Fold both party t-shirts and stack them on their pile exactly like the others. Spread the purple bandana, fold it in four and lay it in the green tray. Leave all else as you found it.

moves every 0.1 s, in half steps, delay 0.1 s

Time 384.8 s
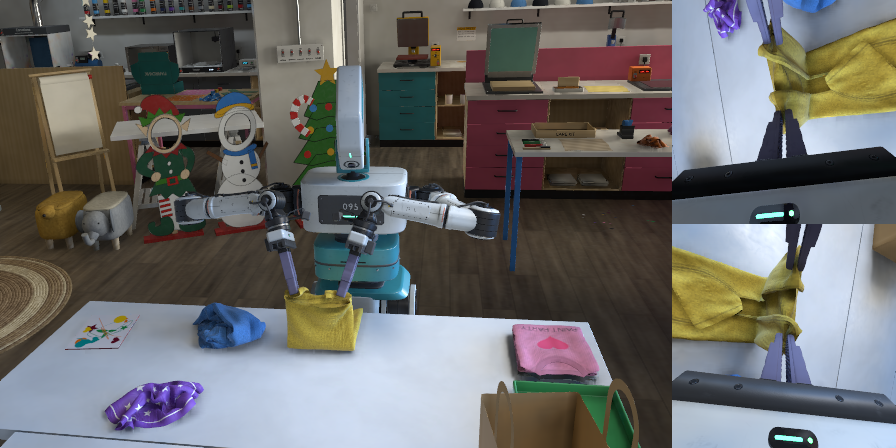C521 R465701635522586454487456411007e383658696 L497701630465586462514545588006e594656643

R498500483 L498498483 B491500500
R498500480 L498500483 B491500500
R498500480 L498500480 B490500501
R497500478 L497500478 B489500501
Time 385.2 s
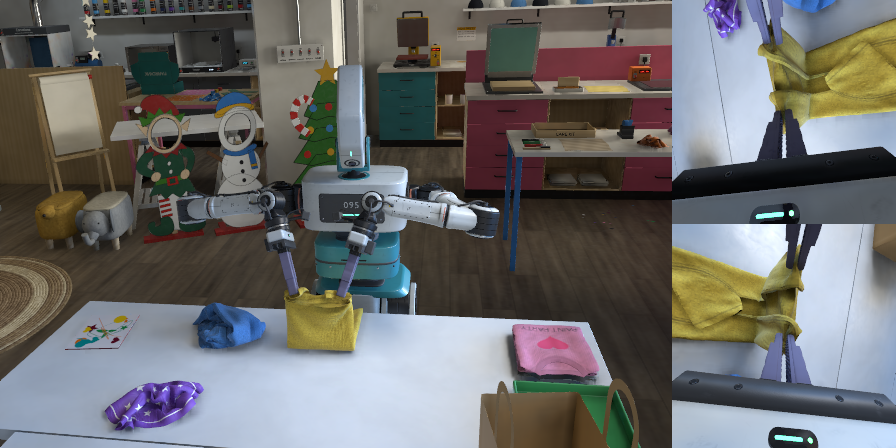C521 R465701635522586454487456411007e384658698 L497701629465586462514545588006e594656646

R497498478e505496494 L497500478 B488500500
R496498476e505494494 L496500476e497496500 B488500500
R496500476e505496494 L496500476 B488500500
R497500475 L497498475 B487500500
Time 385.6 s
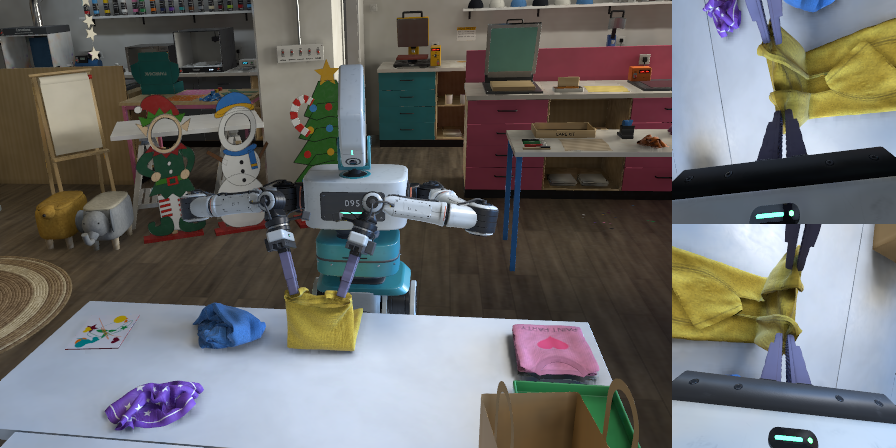C521 R465701635522586454487456411007e386658702 L497701629465586462514545588006e595656651

R497500472 L497500472 B486500500
R497500472 L497498472 B486500500
R495500471 L495500471 B485500500
R495500471 L496500469 B485500501
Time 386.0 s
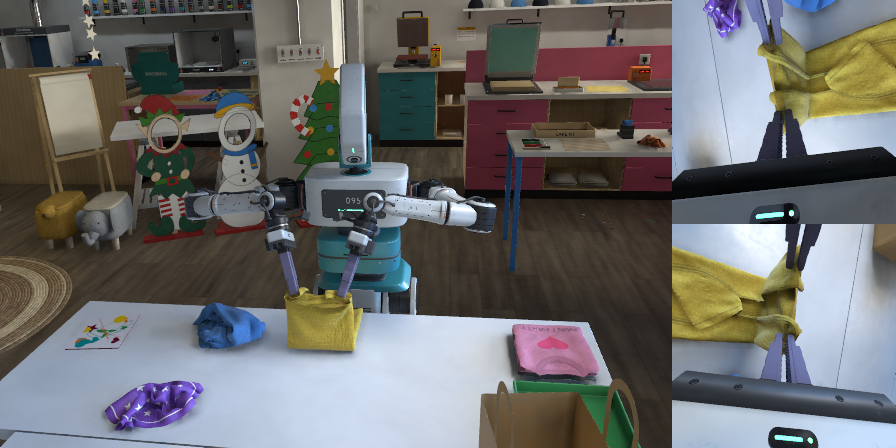C521 R465701634522586454487456411007e388658705 L497701629465586462514545588006e595657657

R495500471 L496500469 B485500501
R496500469 L496500469 B484500500
R496500466 L495500468 B484500500
R495498468 L495498468 B484500500
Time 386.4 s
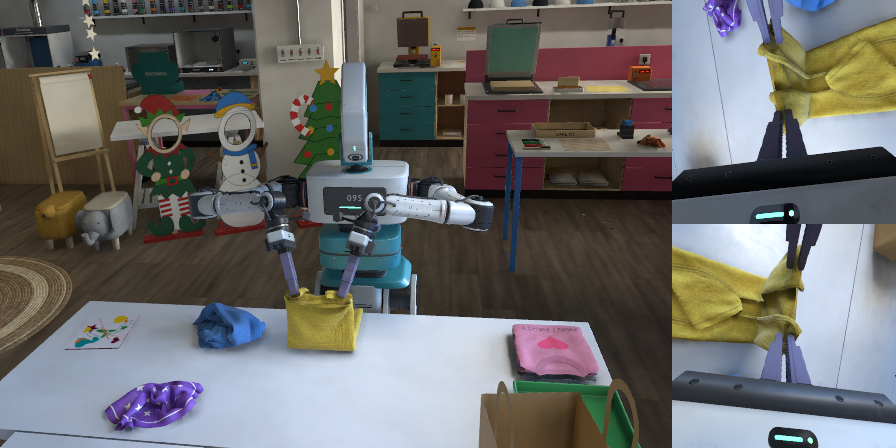C521 R465701635522586454487456411007e391658709 L497701629465586462514545588006e594657663

R495498468 L496500466 B483500500
R496500466 L495500468 B483500500
R496500466 L495498468 B483500500
R496500466 L496500466 B483500501
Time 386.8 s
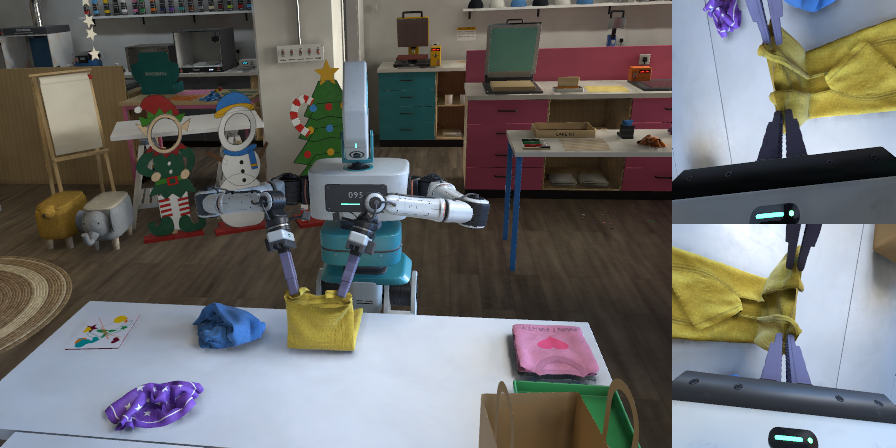C521 R465701635522586454487456411007e394659713 L497701630465586462514545588006e593658670

R496500466 L496500466 B483500501
R496498466 L496498466 B483500500
R496500466 L496500466 B483500500
R495500468 L496500466 B483500500
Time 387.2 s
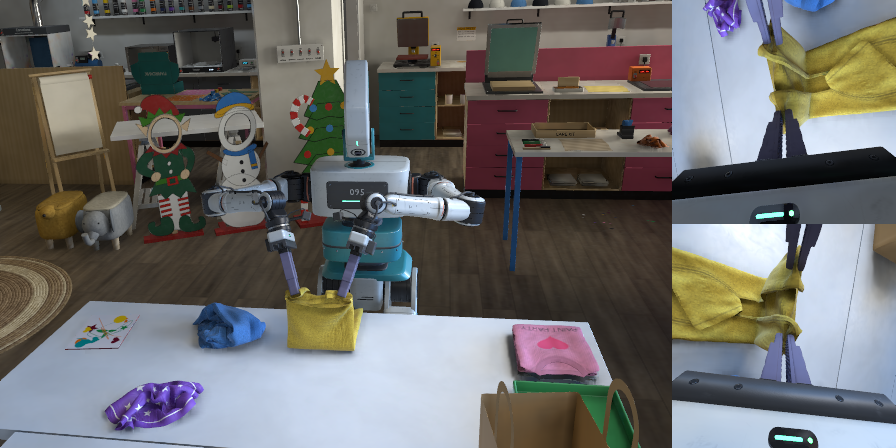C521 R466701634522586454487456411007e399659717 L497701629465586462514545588006e591659677

R495498468e513494487 L495500468e484494498 B483500500
R496498466e515490487 L495500468 B484500500
R496500466e517494485 L496498466 B484500501
R495500468e517500485 L496500466 B484500501
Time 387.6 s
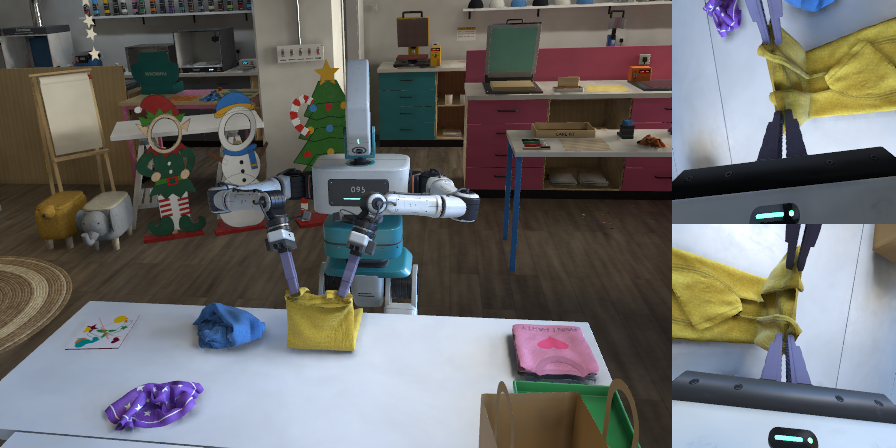C521 R466701634522586454487456411007e403658722 L497701629465586462514545588006e589658684

R495498471 L496500469 B484500500
R495500471 L497498472 B484500500
R496500469 L495498471 B485500500
R498500470 L496500469 B486500500
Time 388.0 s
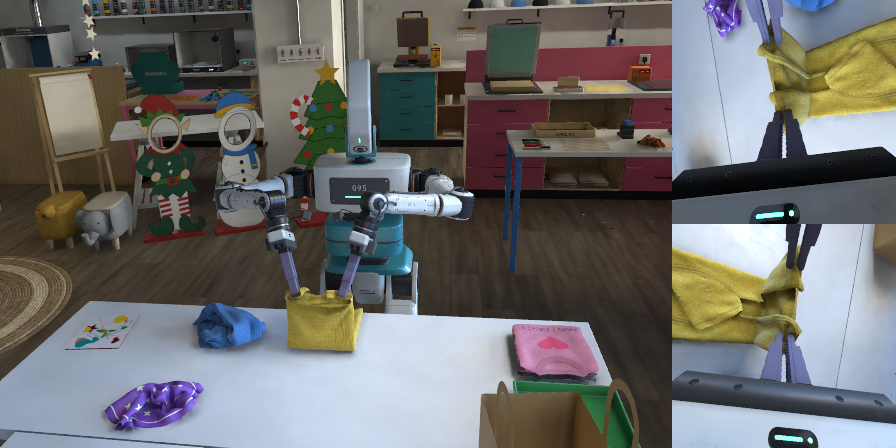C521 R466701635522586454487456411007e408658725 L498701630465586462514545588006e586659690

R497500472 L497502472 B486500500
R495500473 L498500473 B486500500
R497498475 L497498475 B487500500
R497500475 L497500475 B488500501
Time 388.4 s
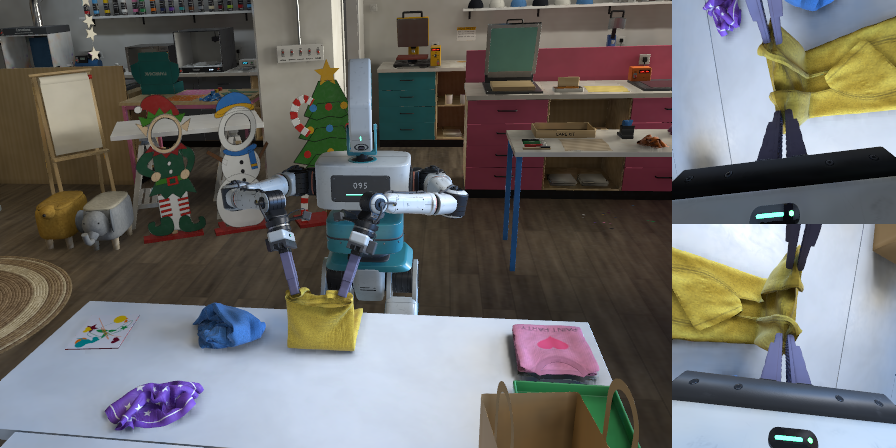C521 R466701635522586454487456411007e412659728 L498701630465586462514545588006e582659696

R497502475 L496502476e483492499 B488500501
R496500476 L496500476 B488500500
R496500479 L496498479 B489500500
R498500480 L496500482 B490500500
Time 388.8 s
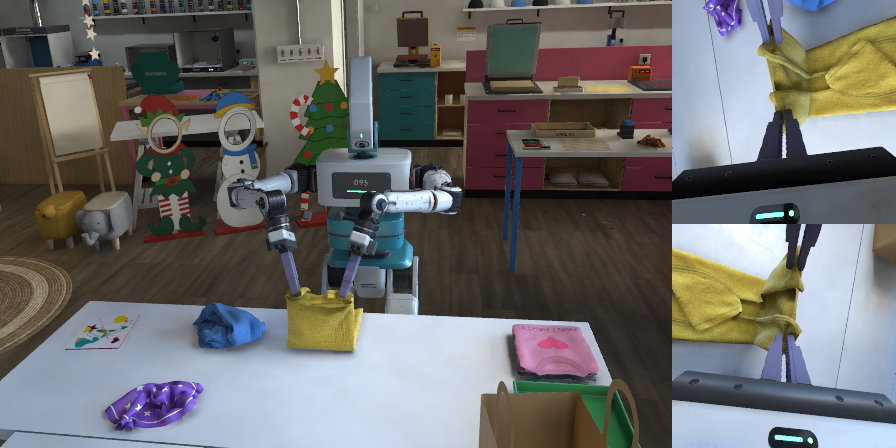C521 R466701634523586454487456411007e417658731 L498701629465586462513545588006e579658701

R498500480 L499500482 B491500500
R498498483 L498498483 B492500500
R497500485 L498500483 B492500500
R498500486 L497500485 B493500500
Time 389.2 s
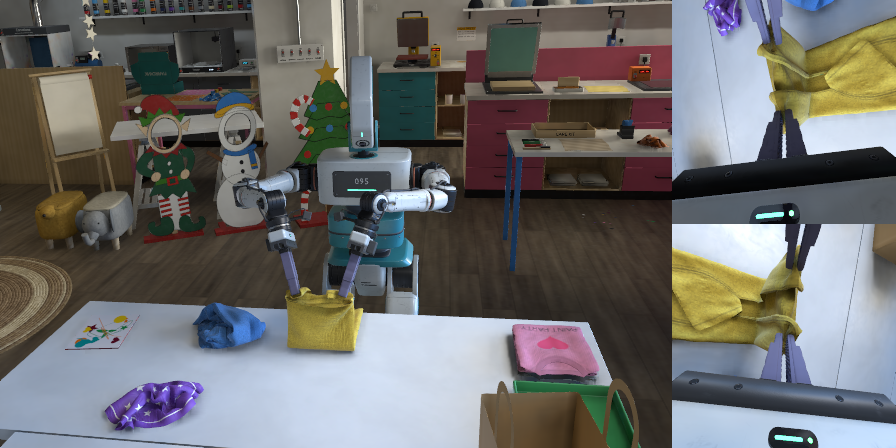C521 R466701634522586454487456411007e421658733 L498701629465586462513545588006e575658705

R499500489 L499500489 B494500500
R499500489 L499500489 B495500500
R499500489 L497500490 B495500500
L499500492 B496500500
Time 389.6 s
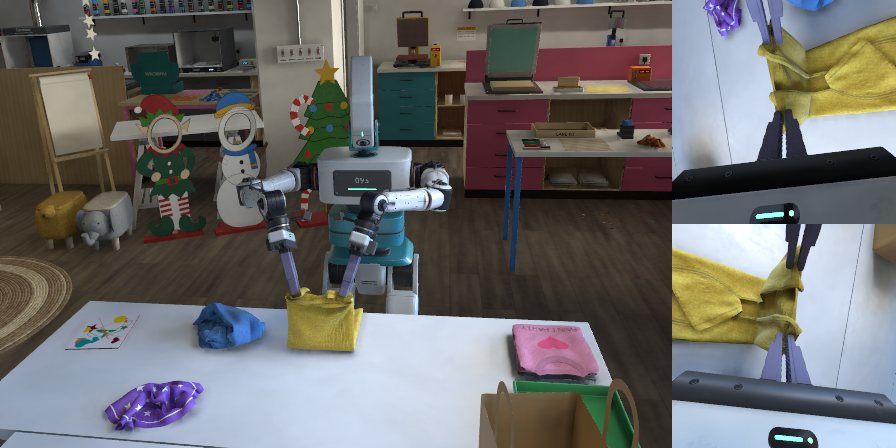C521 R466701634522586454487456411007e424658734 L498701629465586462513545588006e572658708

R498498496 B497500500
R499500494 L500500497 B498500500
L500500497
hold
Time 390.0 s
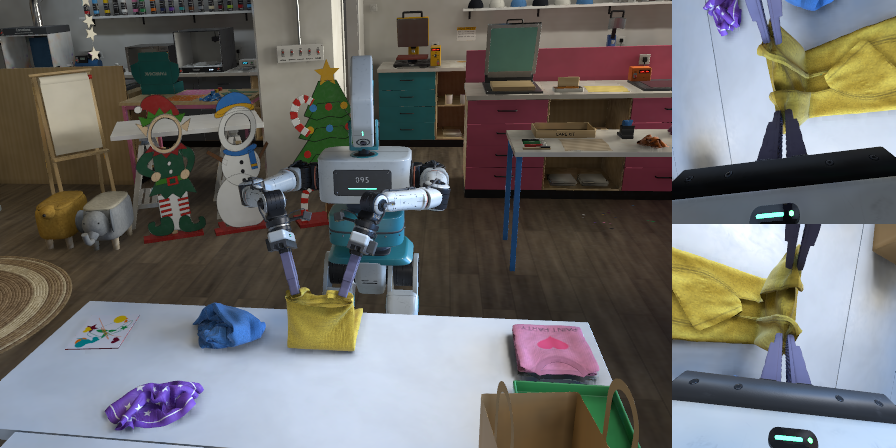C521 R466701634522586454487456411007e426658735 L498701630465586462513545588006e571658710

hold
hold
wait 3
R501500508497500500500 L501500508497500500500
R500500520 L501500518
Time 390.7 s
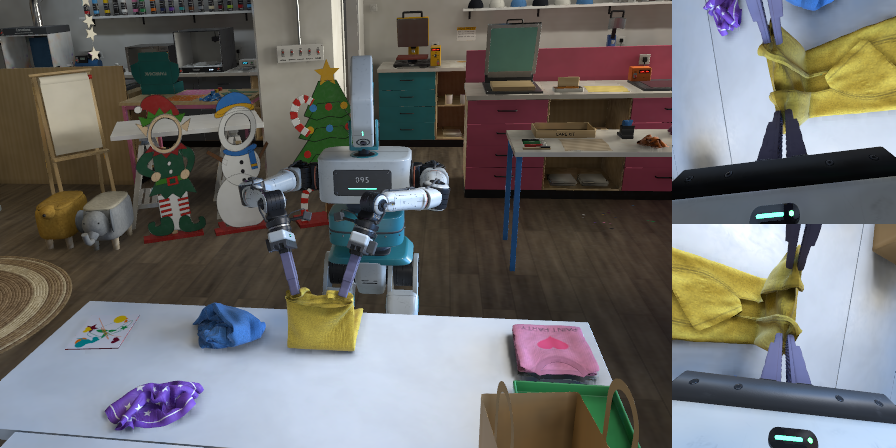C521 R466701635522586453487455411007e426658735 L498701630465585462513545588006e571658710

R499502530494500501500 L501502531494500501500
R500504538492500501500 L502504540493500502500
R501508547492502501500 L503508545493502502500
R503510551492502501500 L502510550492502501500
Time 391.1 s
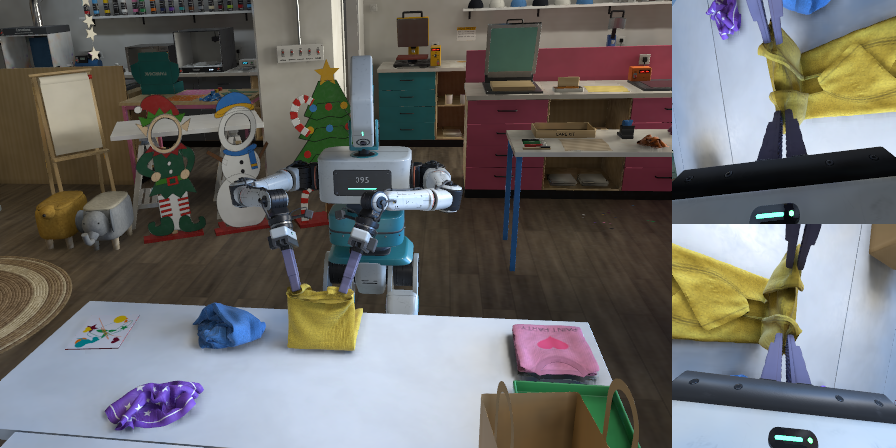C521 R466702642521583449487450414007e417660740 L498702637464583457513550586006e581659709

R503514551490500500500 L503514551492500501500
R503514551490500500500 L505516552492500501500
R506518551492500501500e464504533 L505520549490502503500e541502506
R509524547492500501500 L506524548490502503500e538508507
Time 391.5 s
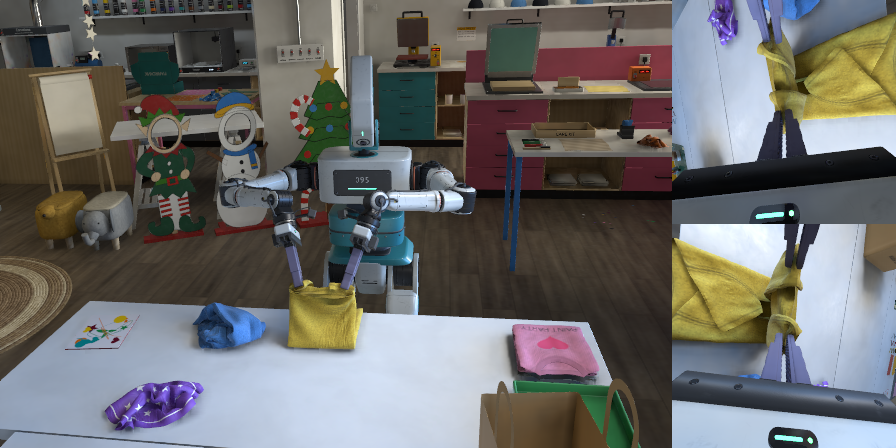C521 R467705653520579442487444418007e407663748 L499705648463579451512556582006e591662710

R507528543490498503500 L508526545492500501500e531514506
R505532542490498503500 L505532542492500501500
R506534541490500500500 L505534539490500500500
R506534538490500500500 L505536539490500500500
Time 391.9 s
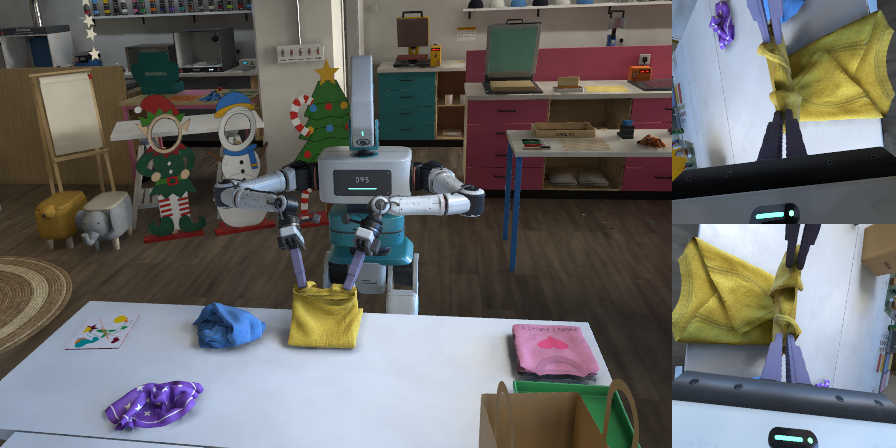C521 R469711663519575436488437423007e400665755 L501711658462575445512562577006e599664712

R506536535490500503500 L506536538489500501500
R506540535490500503500 L506540535490500503500
R504542534489500501500 L505542532492500501500
R504542531489500501500 L505542529490500500500
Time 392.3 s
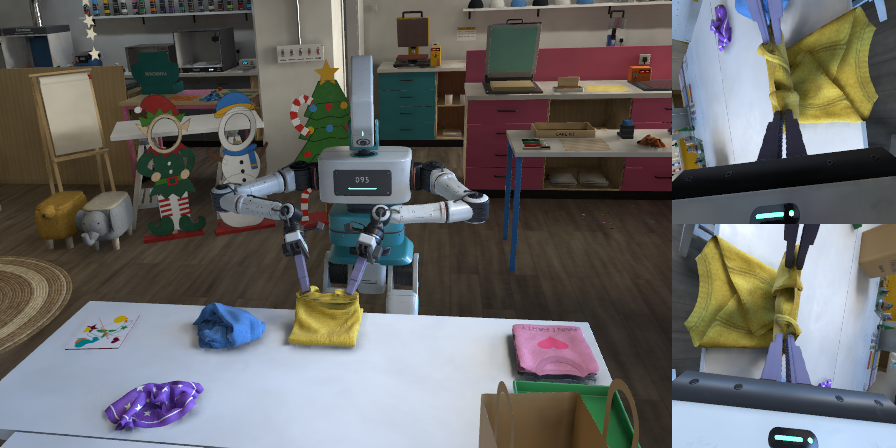C521 R470720671518569430489431428007e396670760 L502720666461569440511569572006e603670713

R505544527489500501500 L505544527489500501500
R504546524489500501500 L503546525488500503500
R503544522489500501500 L503544522489500501500
R502538517490500503500 L501538518489500501500
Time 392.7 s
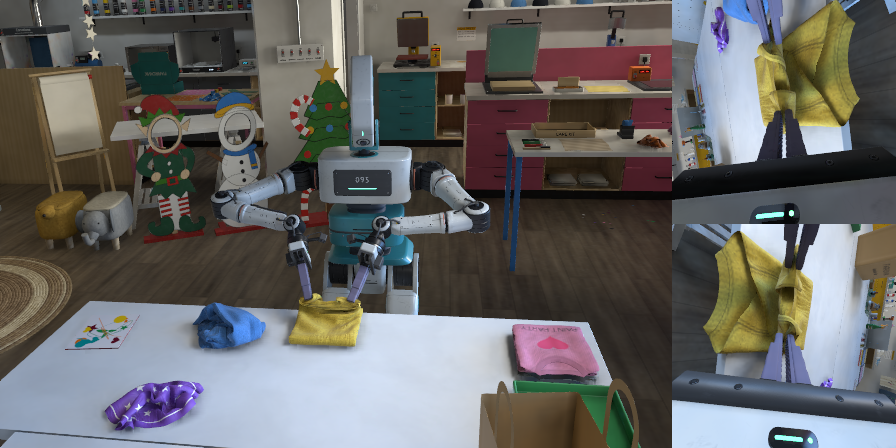C521 R471729677518563424489425435007e394678765 L503730672460563434510575566006e605679715

R501530511492500501500 L501528511492500501500e499522504
R501522508494500501500 L501522508494500501500e500512503
R501510506 L499510504
R502502501
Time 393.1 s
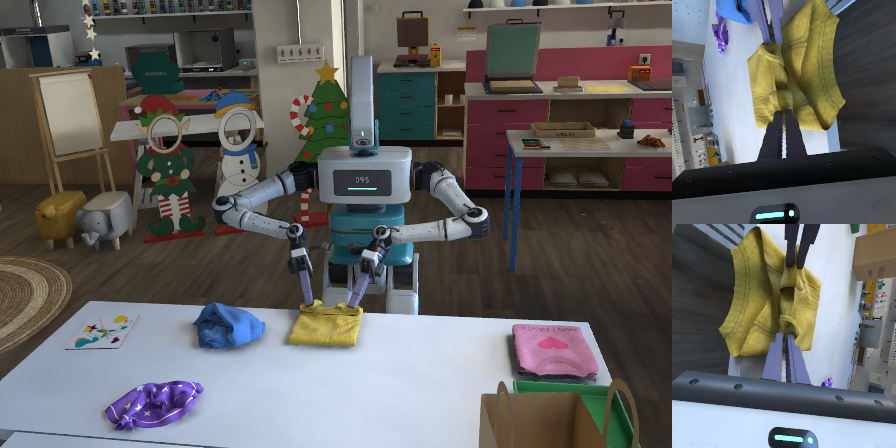C521 R471735679517559421490421439007e394683768 L503735675459559430509579561006e605684716

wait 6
R498500499
hold
hold
hold
R502496501489500501500 L502498501489500501500
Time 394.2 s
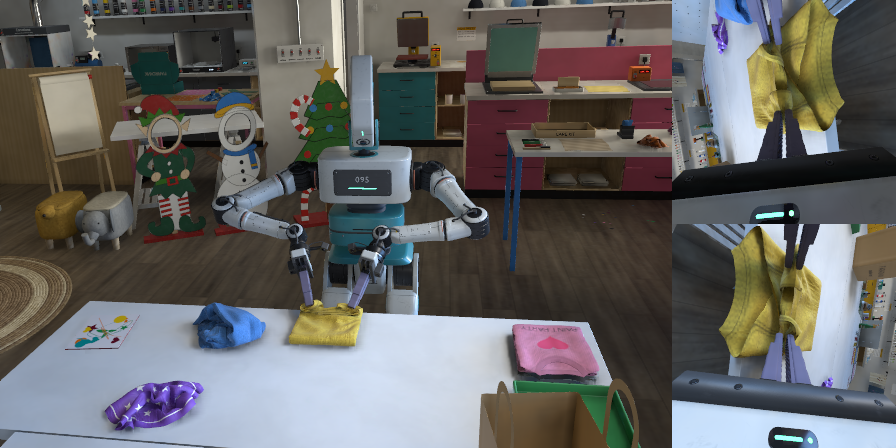C521 R471735679517559421490422439007e394683768 L503735674460559430509579561006e605684716

R500494503479500504500 L502496504480500502500
R501494506476500504500 L501494506478500503500
R499494504478500503500 L499492504479500504500
R500496503 L500496503488500503500
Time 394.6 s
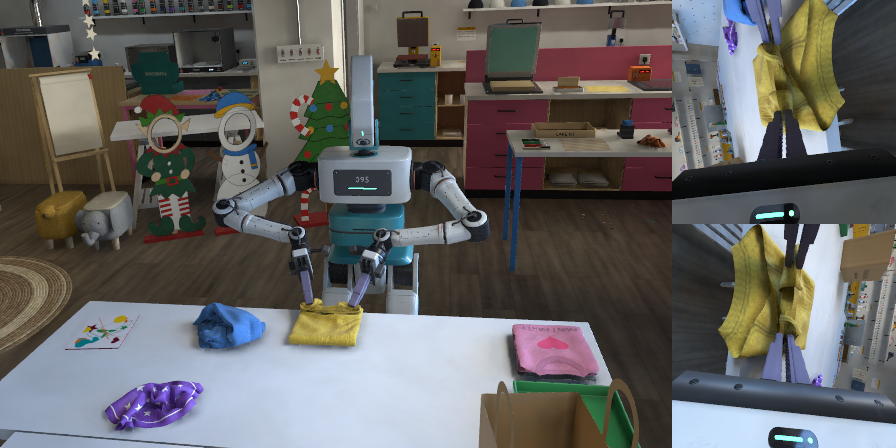C521 R471734680516550415492415449007e394687770 L504734675459550424508585551006e605688717

L502500501494500501490
hold
hold
hold
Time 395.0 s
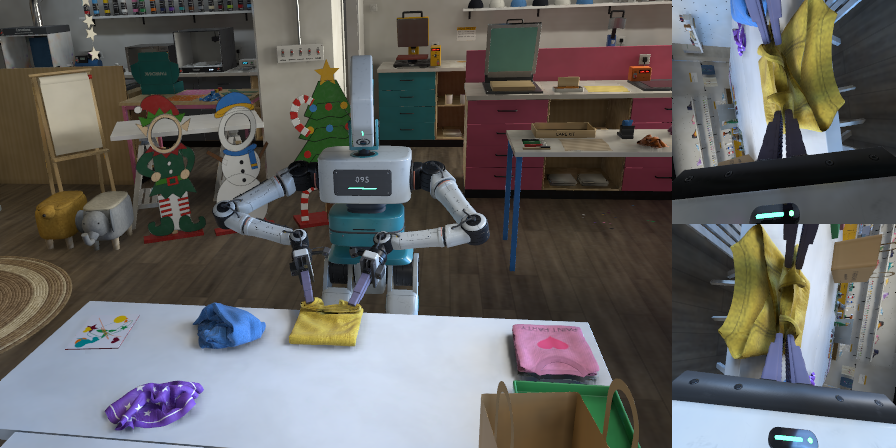C521 R471734680516545412492412453007e394689771 L504734675458544421507589546006e605690718

hold
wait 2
R500500500499500502520 L500500500500500500521
hold
hold
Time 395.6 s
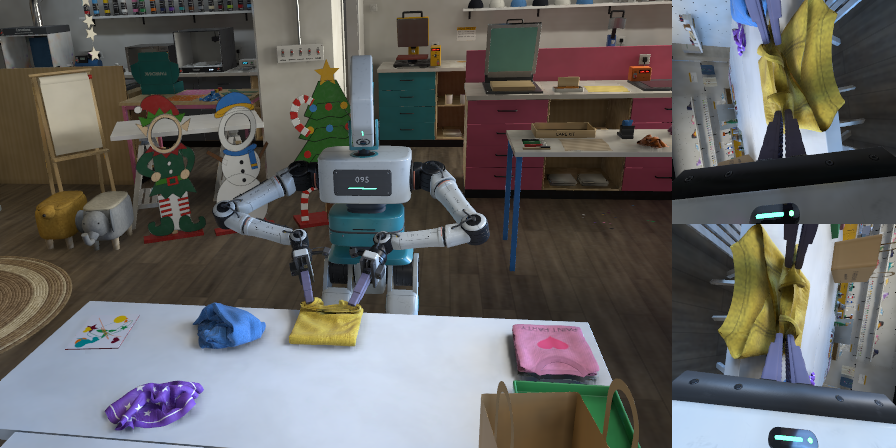C521 R471734680515545412493412454007e394689771 L504734676458545421507588546005e605690718

hold
hold
hold
hold
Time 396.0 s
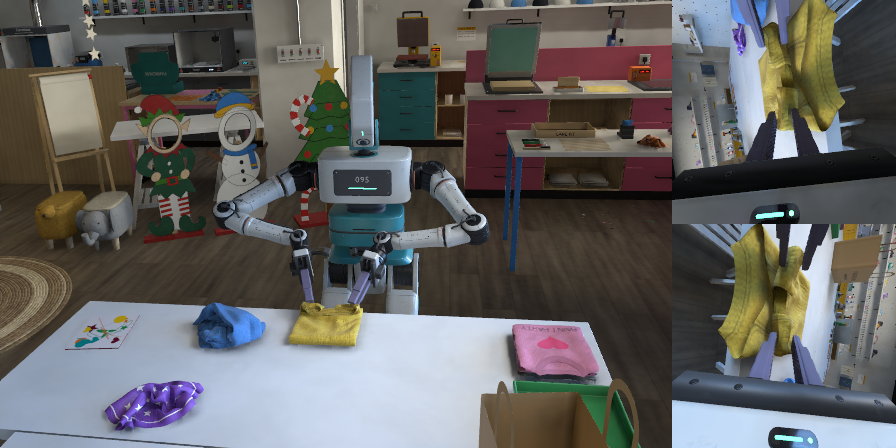C521 R471734680515545412493412454027e394689771 L504734675458544421507588546026e605690718

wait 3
R499498504 L500498503
R500494510498500499500 L501494508
R501490518496500499500 L504490518497500500500
R503488525494500501500e495500509 L505488527494500501500
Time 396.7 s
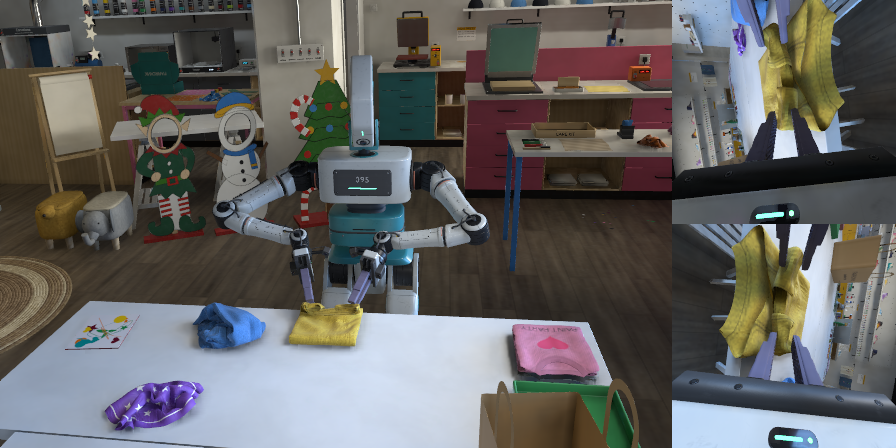C521 R471733681515545412493411454027e394689772 L504733676458544421507588546026e605690718

R504490534494500501500e494500511 L507490533494500501500
R506490541 L508490539494500501500
R506494541497500500500 L506492541
R507496536496500502500 L503498538497500500500e492508501
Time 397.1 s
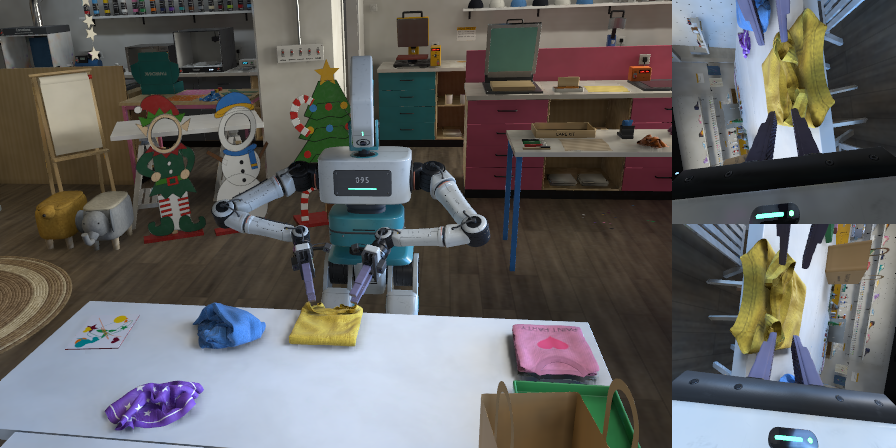C521 R472731689515541410493410457027e393689775 L505731684458541419506590542026e606692719

R505500529 L502500530497500500500
R503500522497500500500 L503500522497500500500
R502500514 L503502515
hold
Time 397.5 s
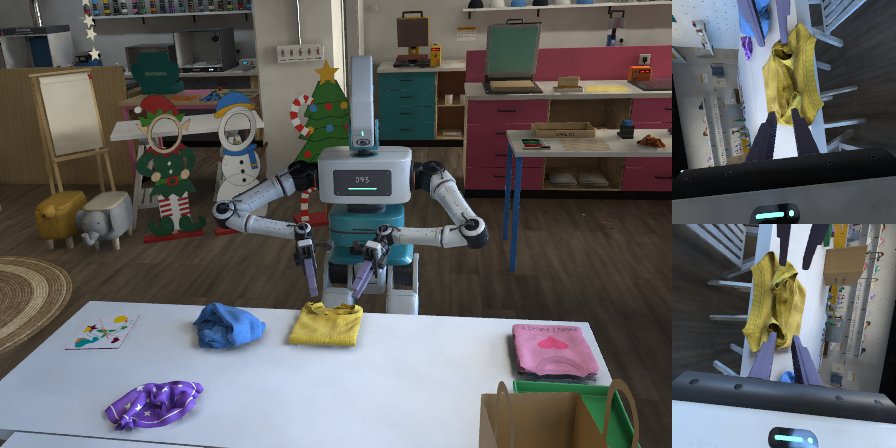C521 R474730695515539409494409460027e392691777 L506731691457539419506591541026e605694719

hold
R500500500
hold
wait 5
R499494494504500498500 L498492496506500499500
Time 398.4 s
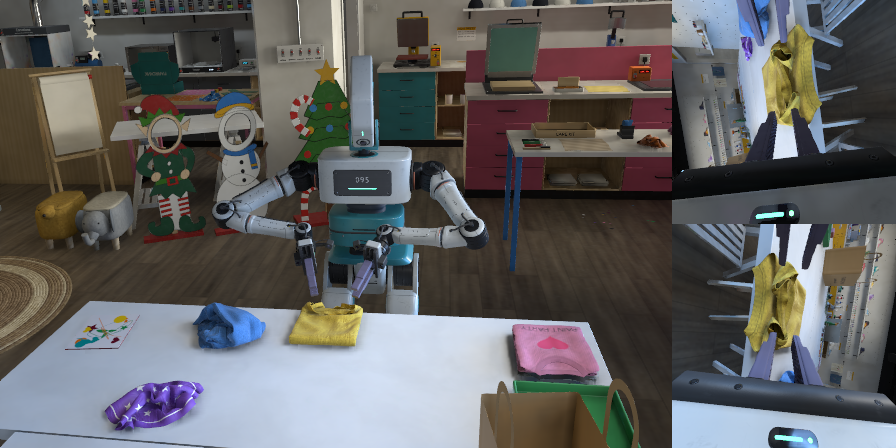C521 R474730696515539409494409460027e392691778 L506731691457539418506591541026e605694719

R500486490512498497497 L496484489511500499497
R502476484518498496500 L494478485517502498500
R503472480524498496500 L492472481522502497500
R504474475527496495500 L492472478527504498500
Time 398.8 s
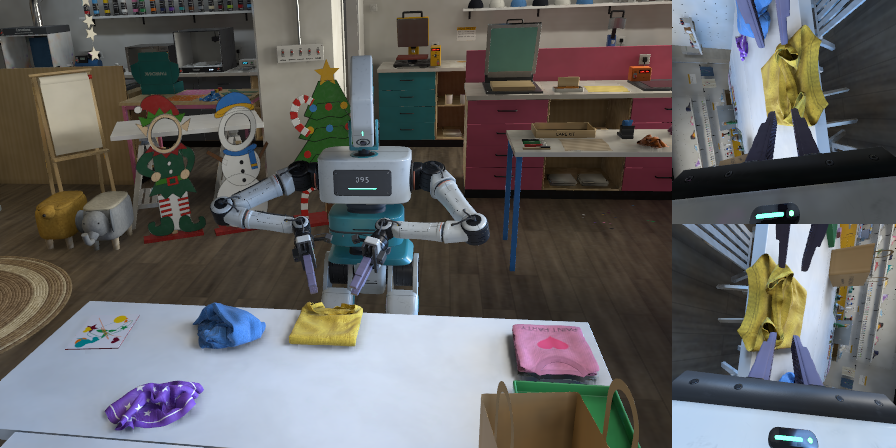C521 R474727693517548414492413451027e391687776 L505727689457548423508587549023e605690718

R503478474531496493500 L490478474531504499496
R502486471532498492500 L489488471532504497500
R503494470532498492500 L488494473531502499500
R503500470530498491494 L489498471531502499500e496462492
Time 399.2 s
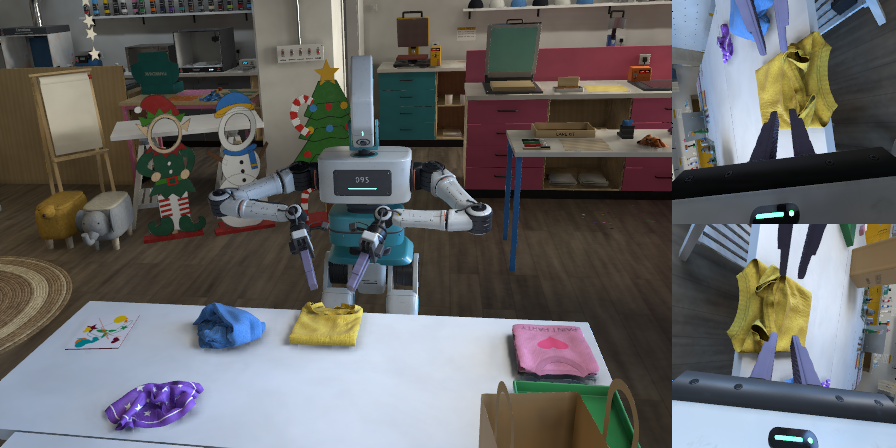C521 R474722687522565427489427432024e392678770 L503723683457565437511573568019e607680716

R503500470530498491493 L489500471533504500497e495468493
R502502468532498492500 L491500470533502500500
R502502468532498492500e520474465 L491502470531502499500
R502502468530496491500 L491500470531504499500
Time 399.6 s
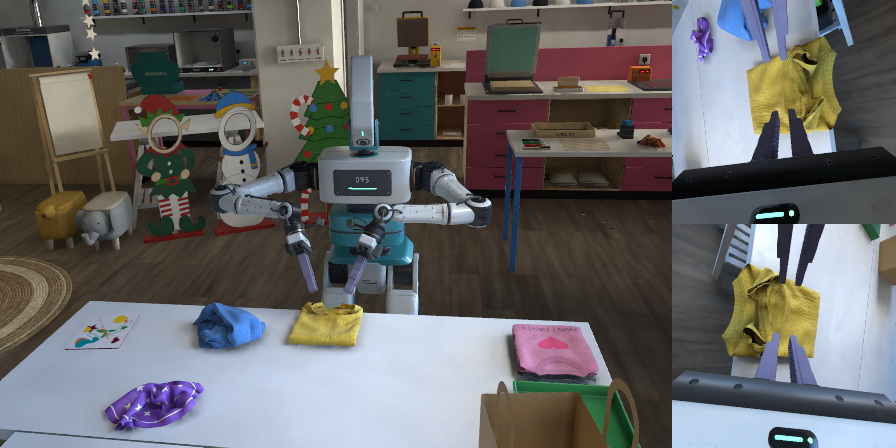C521 R475722680528578445486446417017e395672763 L500722676456578456512554583016e605674714

R502500468530498491497 L491502470533502500497
R502502471530498491500 L492502471533502500500
R499502472531498493500 L493502474531502499500
R498504470531498493500 L492504471530502498500
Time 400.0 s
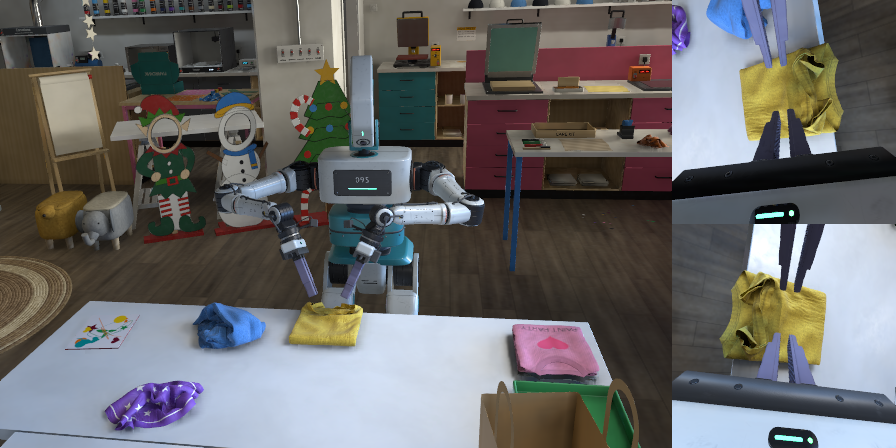C521 R475723673535587465485468406014e401669754 L498723669456587478514532594013e599672712

R498510470529500495500 L493510469531500496500
R495520471531502496500 L495518471531500496500
R495526471531502496500 L497526472529500495500
R496534479528500497500 L499534479527498495500
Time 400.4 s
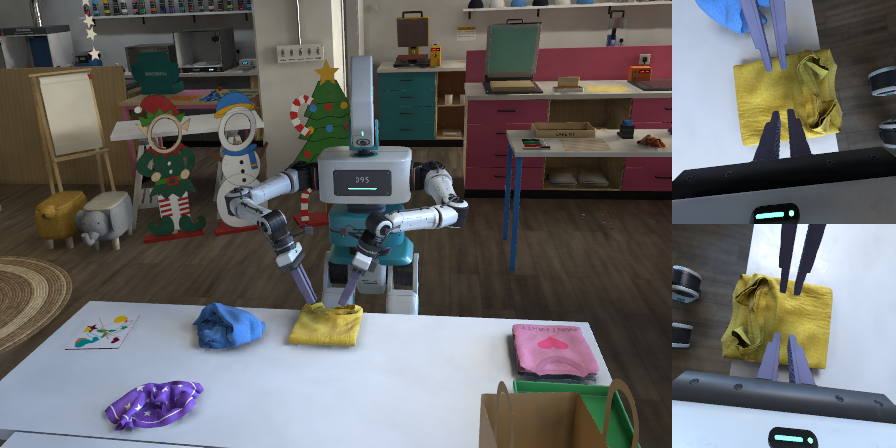C521 R474725666539591487485492401014e412669743 L497725663458591500516508598013e586672710

R496540489524500496500 L500540487524498496500
R497546495514502498500 L502548494514498498500
R498550499 L501552498
R498542499 L501544498
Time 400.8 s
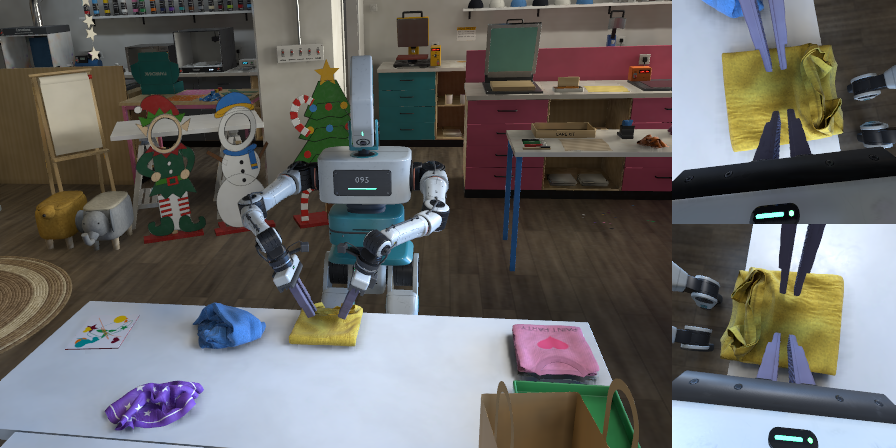C521 R474735664542591501485508401014e424673736 L496735661460591513516492598013e571674710

R498532499 L501530498498500499500
R498516499 L501516498
hold
hold
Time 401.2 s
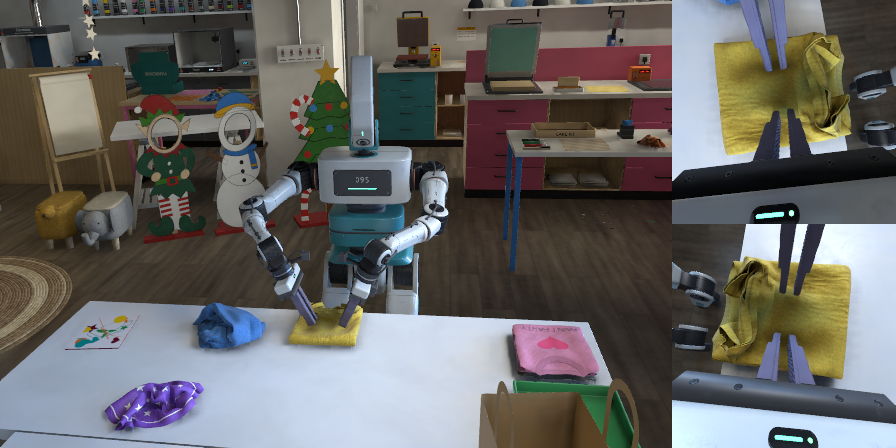C521 R474740664541591500485507401014e425676736 L496740661460591513516493598013e570678711

hold
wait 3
R500504503500500500521 L500502503500500500522
R501506508500500500532 L501504508500500500533
R503504512e487498507 L503504512
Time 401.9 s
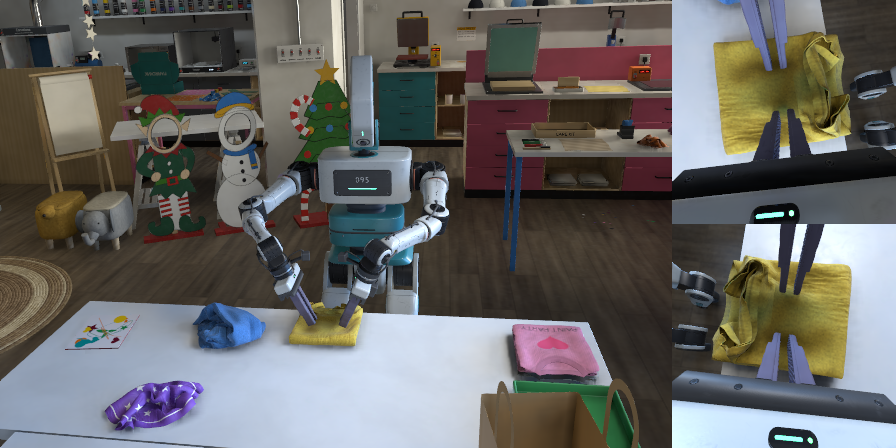C521 R474741665541591500484507401014e424676736 L497741661461591512516493599013e571678711

R502500514500500500538e485494506 L502502514500500500540e520498498
R500500513 L502502514500500500523
R502500514500500500512 L502500514500500500518
R503500515 L502500514
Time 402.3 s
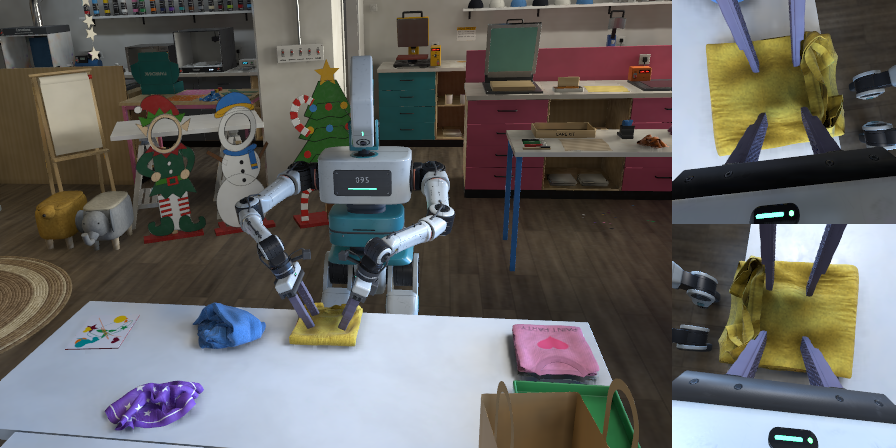C521 R474741668541591500484507401068e421676738 L497741664461591512516494599068e575678710

R503500515501500498513 L502500514502500501512
R502500514 L502500514
R503500512500500500513 L502500514501500498513
R505500514 L500500516
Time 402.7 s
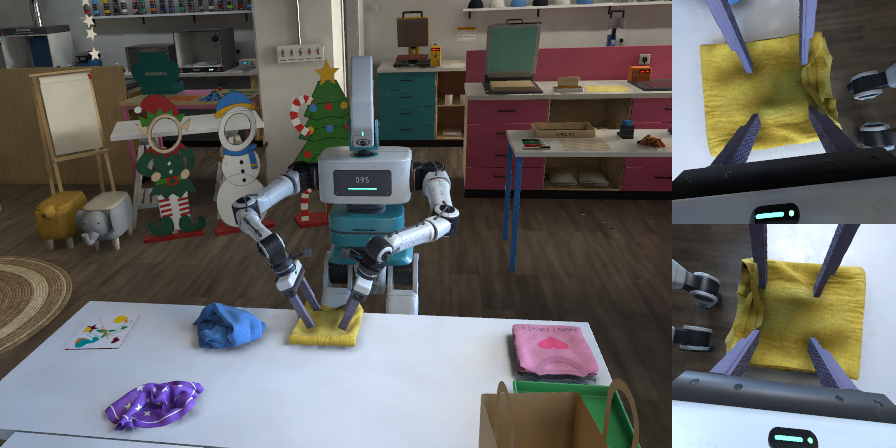C521 R475740671541591500484507401094e418676740 L498741667460591512515493599093e579679710

R502500514500500500512 L502500514500500500513
R500500516 L503500515
R502500514502500501513 L502500514502500501513
R502500514 L502500514
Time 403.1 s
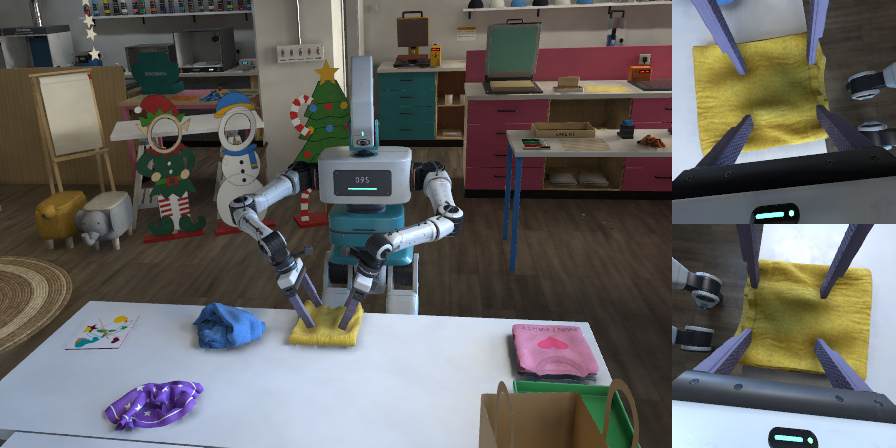C521 R475740674541591499484506401119e415676742 L498740671461591512515494599119e582679711

R502498514 L503500512
R502498514 L502500514501500498497
R503500512 L502500514
R501500508 L503500510500500500496
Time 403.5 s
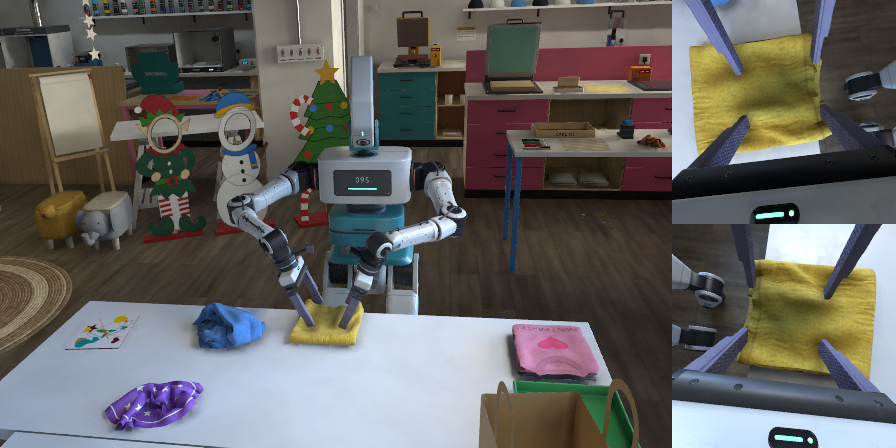C521 R476740677541591499484507401122e413676743 L498740674461591512515493599123e585680711

R500500503 L502500504500500500509
hold
hold
hold
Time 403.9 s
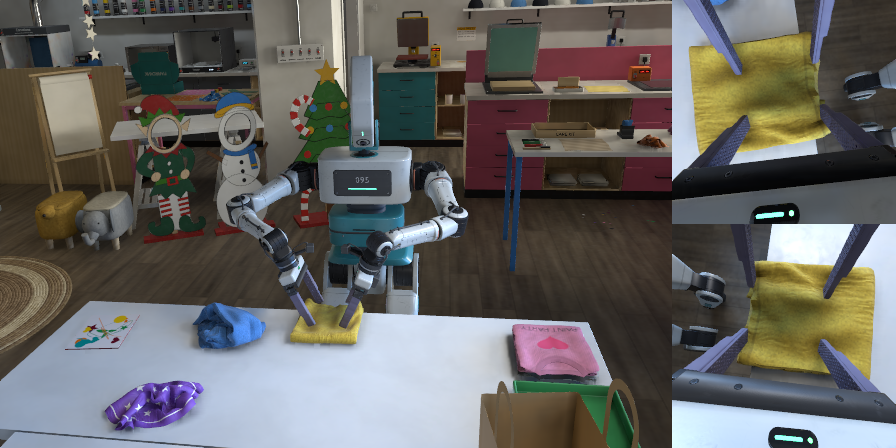C521 R476740678541591500484507402122e413676744 L499740674461591512515493599122e586680711

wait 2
R502504501 L500504500
R500506503 L499506502
R499504504 L499504504
R501502506 L501502506
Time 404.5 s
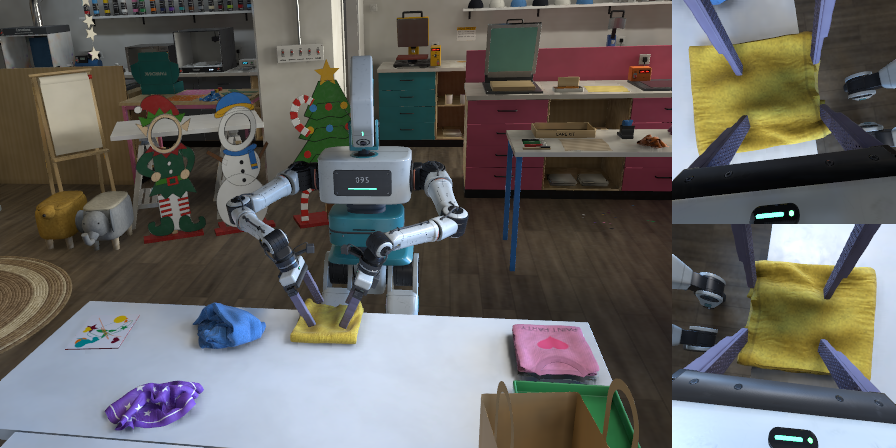C521 R476741678541591500484507401122e413676744 L499741675461591512515494599122e586680711

R502502507 L501502508
R502502507 L501502508
R501502506
R499502502501500498500
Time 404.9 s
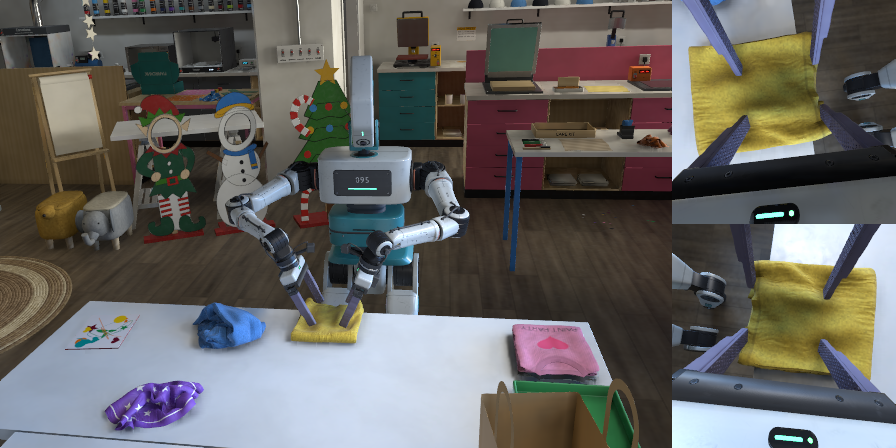C521 R476741679541591499484506401122e412677745 L499741676461591512515494599122e587680711

hold
hold
R500490503499500502500 L502490501500500500500
R500476503496500502500 L500476503497500500500
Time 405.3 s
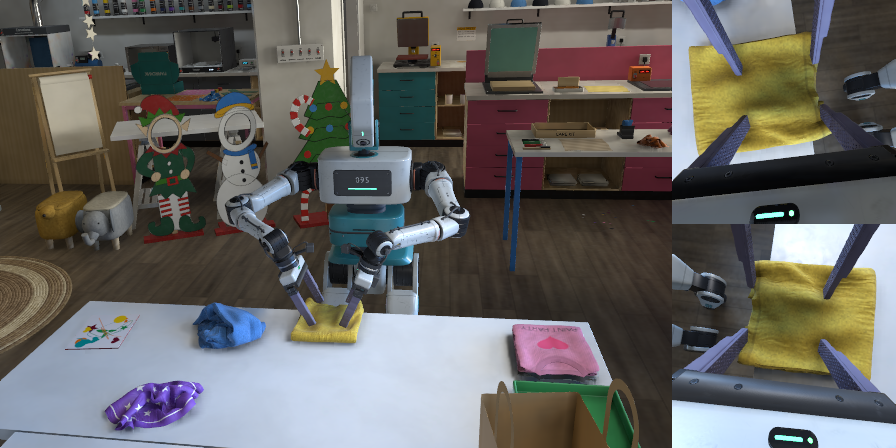C521 R476740679541591499484506401122e411677745 L499740676461591512515494599122e587681711

R501458506492500501500e485474509 L501460506493500502500e520476498
R501450508489500501493 L501450508489500501493
R500460513482500504500 L504460511479500501500
R499476517474500507486 L506476515472500501486
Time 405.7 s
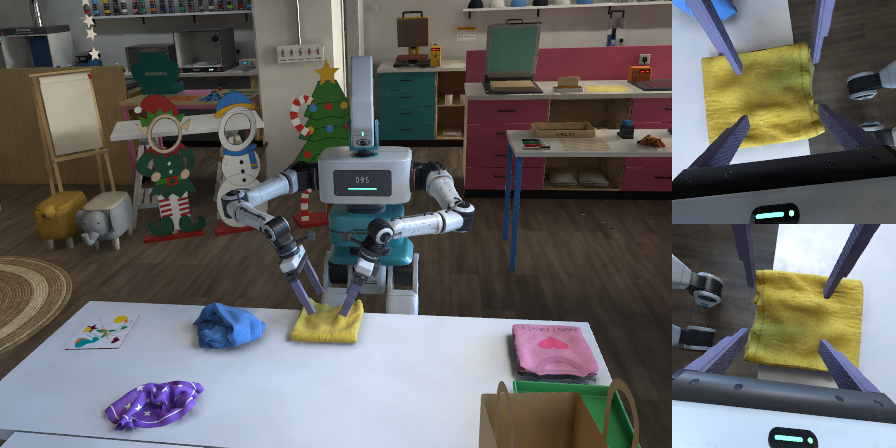C521 R476732681539592492484498401122e408672747 L499732678460591505515502599122e591676711

R497484523470500509500 L510484523470500499500
R496488528469500507478 L510486526469500501493
R494490531471502508500 L512490527469498501500
R493492532471502508493 L512492530470498499492
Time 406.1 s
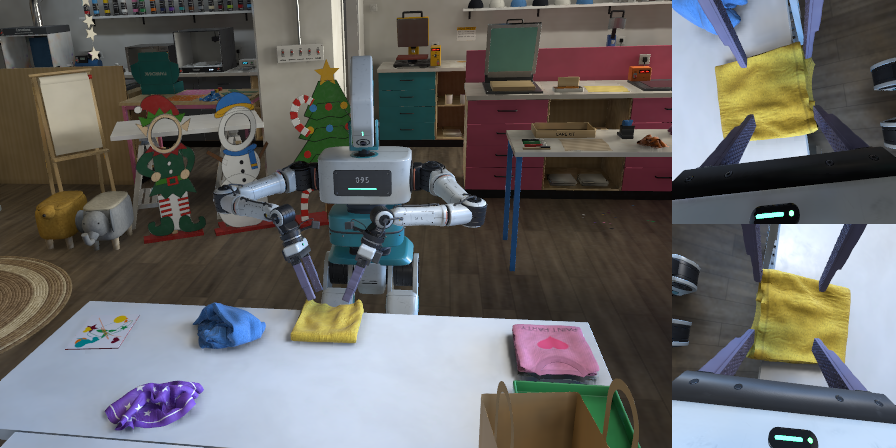C521 R476728686533590471484475405100e399670756 L502728682459590482514526596101e601673713

R495492532471500508500 L512492530470500499500
R497496530471500508494 L512494527469500501495
R497498526471500508500 L510498523470500502500
R497500523471500508496 L508502522470500502495
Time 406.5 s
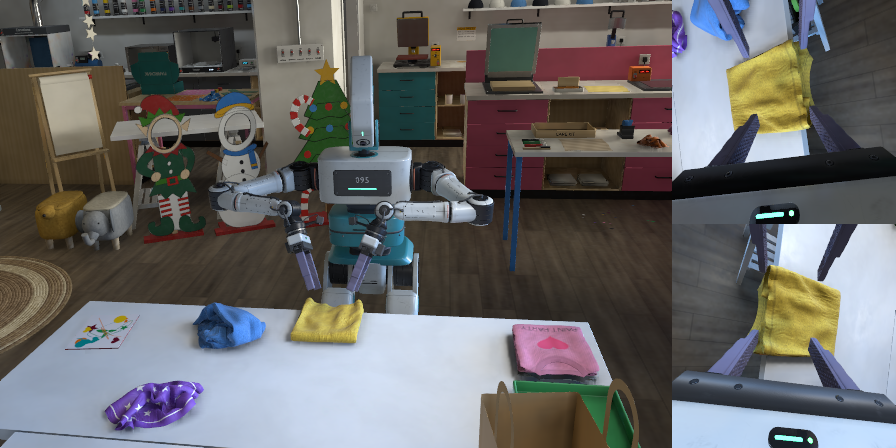C521 R475727693527582450486452413087e393671766 L504727689459582461513548587088e607673715

R497508523469502507500 L508508522469498501500
R500514523469502507495 L508514522469498501496
R501520521469502507500e494530523 L506522522469498504500e494532501
R500524520468500505496e496536522 L505526519469498504496e489540507
